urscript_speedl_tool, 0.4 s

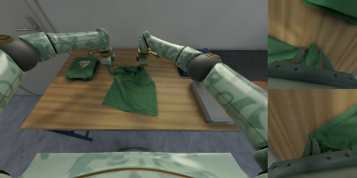R 58 439 502, -1 98 21, -1 21 -98, 4. L -153 421 458, 1 100 8, -3 -8 100, 52. Base. Head 0 55. Camera 472, 0 82 57, 100 0 0

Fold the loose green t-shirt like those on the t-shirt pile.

speedl(in_tool([0.000, 0.000, 0.000, 0.00, 0.00, 0.00]), a=5) # right
rq_move(255) # right
speedl(in_tool([0.000, -0.006, 0.075, -0.01, 0.00, 0.00]), a=5) # left
rq_move(135) # left
set_base([0.000, 0.000, 0.000])
set_head([0.00, 0.00])
